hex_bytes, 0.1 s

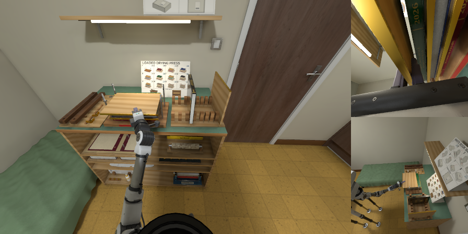R -225 412 565, -41 0 91, 0 100 1, 10. Base. Head 0 39. Camera 551, 0 63 78, 100 0 0

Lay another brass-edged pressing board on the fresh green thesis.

8068427F2800800800FFF800800800800800
